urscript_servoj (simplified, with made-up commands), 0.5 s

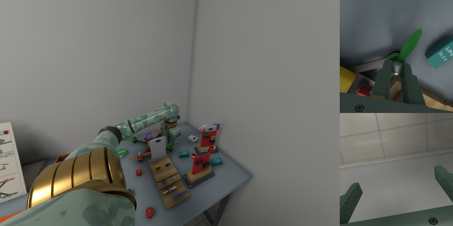R joints 153 80 -139 124 -116 105 -172, 398 -380 137, 0 0 -100, 0 100 0, 110. L joints 15 68 9 103 120 -133 -106, 411 513 62, 0 0 -100, 26 -97 0, 16. Torso joints 238. Base. Head 60 26. Camera 156 79 503, 45 78 -44, 86 -50 0
right: servoj([2.6633, 1.3913, -2.4203, 2.1716, -2.0253, 1.8276, -3.0047])
right: rq_move(0)
left: servoj([0.2570, 1.1818, 0.1544, 1.8055, 2.0860, -2.3296, -1.8562])
left: rq_move(219)
set_torso([0.238])
set_base([0.000, 0.000, 0.0000])
set_head([1.0440, 0.4577])

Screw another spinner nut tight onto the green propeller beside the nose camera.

left: servoj([0.2686, 1.1575, 0.1629, 1.8064, 2.0952, -2.3737, -2.0355])
left: rq_move(232)
